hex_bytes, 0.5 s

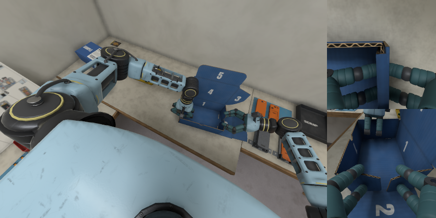R 329 540 210, -82 47 33, 37 -1 93, 48, tips 19 -34 131, 19 30 130, -19 34 131, -19 -33 130. L 104 586 262, -5 99 -12, -94 0 34, 5, tips 19 12 106, 19 -9 104, -19 -8 104, -19 12 104. Base. Head 29 63. Camera 601, 0 89 45, 100 0 0

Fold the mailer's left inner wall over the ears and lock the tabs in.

8008008008008008008578008008008008008008008008008008008007FF7C47EBB507EF809FFF8007F07F280080D80080080E7F48007F37F4800800800800800
